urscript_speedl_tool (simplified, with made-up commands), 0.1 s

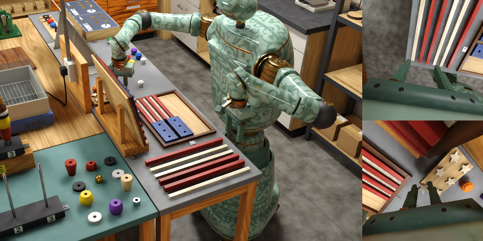R -227 1033 1711, 0 100 0, -99 0 13, 27. L 213 938 1277, 1 100 0, -47 0 88, 60. Base. Camera 1101, 2 57 82, 100 -3 0

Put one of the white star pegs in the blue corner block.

right: speedl(in_tool([0.168, -0.157, -0.007, 0.00, 0.00, 0.00]), a=5)
right: rq_move(255)
left: speedl(in_tool([0.000, 0.000, 0.000, 0.00, 0.00, 0.00]), a=5)
left: rq_move(117)
set_base([0.000, 0.000, 0.00])
